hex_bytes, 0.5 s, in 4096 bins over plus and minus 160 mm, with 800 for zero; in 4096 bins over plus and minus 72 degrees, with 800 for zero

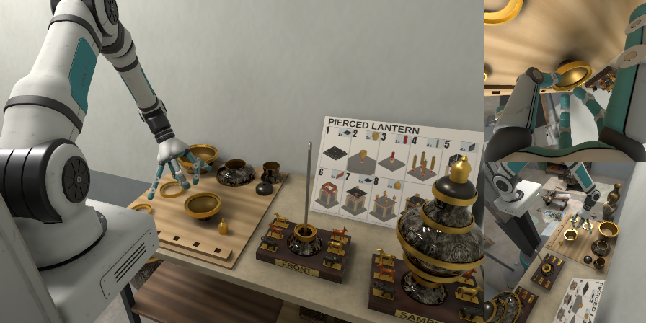R -196 539 856, 39 83 -40, 57 -56 -60, 30, tips 0 -23 146, 112 -36 129, 13 19 146, -13 18 147, -113 -36 129. Base. Camera 641, -2 48 88, 100 5 0

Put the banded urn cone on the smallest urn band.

818749A0180B8037F1CE9800800800800800800800800800800800800800800800800800800
